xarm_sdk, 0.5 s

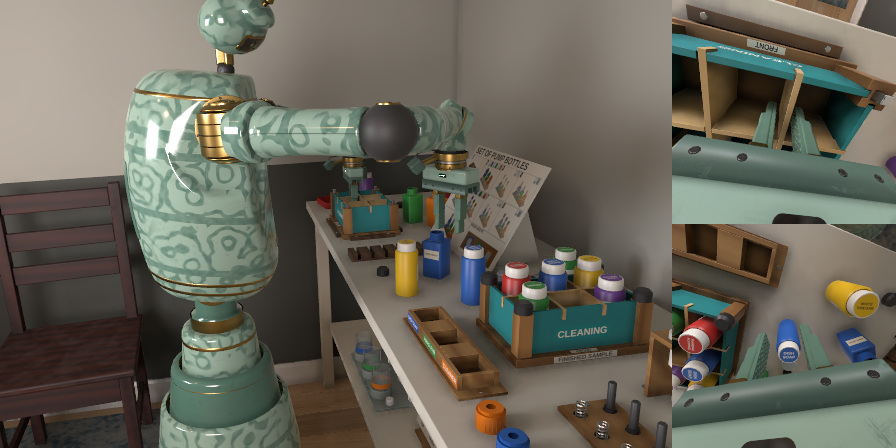R 498 -215 991, 0 0 -100, -50 86 0, 40. L 444 517 876, 0 1 -100, 0 100 1, 20. Base. Camera 79 -1315 1325, 16 95 -27, 98 -17 -4
right.set_servo_cartesian([498.1, -215.5, 991.3, 179.9, -0.3, -149.9])
right.set_gripper_position(310)
left.set_servo_cartesian([444.4, 517.5, 876.3, 179.3, 0.0, 179.9])
left.set_gripper_position(155)
base.move(0.0, 0.0, 0.0)

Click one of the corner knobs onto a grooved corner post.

right.set_servo_cartesian([498.2, -215.5, 991.4, 179.9, -0.3, -149.9])
left.set_servo_cartesian([444.2, 511.9, 932.4, 179.3, 0.0, 179.9])
base.move(-0.2, 0.1, 0.0)
